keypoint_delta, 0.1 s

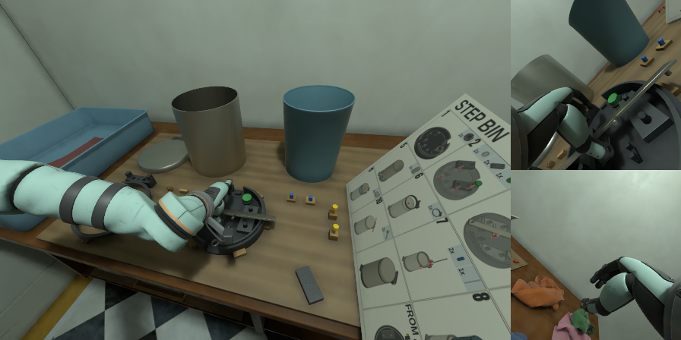R 615 68 84, 13 87 48, 22 -50 84, 30, tips 13 18 104, 18 61 105, 3 61 105. L -100 386 323, 7 95 30, -21 31 -93, 31, tips 13 -9 91, 13 -69 91, 6 -36 62. Base. Camera 1235, -5 65 76, 100 8 0

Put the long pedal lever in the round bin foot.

R500500500499502496501498504t500500500i500499500m500499500 L501496502498502495500499504t500500500i500500500m500500500 B500500500
